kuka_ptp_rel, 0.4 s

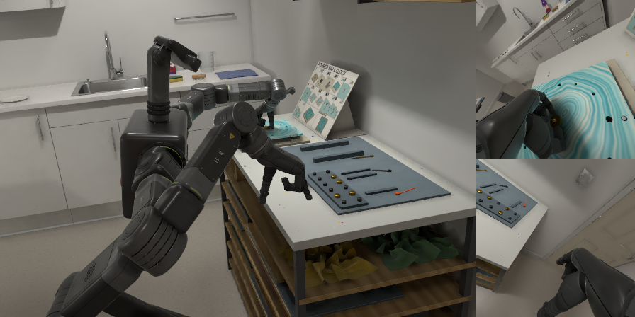R joints 129 91 -81 135 93 -92 44, 340 -338 186, 0 0 -100, 100 0 0, 65, tips 15 -9 124, 15 99 126, 7 44 74, -10 40 66, -21 39 60. L joints 108 72 -103 71 62 -108 118, 426 650 38, 1 1 -100, 56 -83 0, 14, tips 17 -26 107, 17 -68 108, 7 -44 74, -10 -40 66, -21 -39 59. Torso joints 206. Base. Camera 181 -1267 645, 5 93 -36, 99 -9 -7

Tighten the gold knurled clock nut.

R: PTP_REL {A1 0.40, A2 -0.16, A3 0.39, A4 -0.18, A5 0.41, A6 -0.45, A7 0.00}
R: GRIP(64.6)
L: PTP_REL {A1 0.60, A2 -4.78, A3 -2.10, A4 -9.75, A5 5.86, A6 -4.15, A7 9.13}
L: GRIP(14.2)
SET_torso({t1 -2.4})
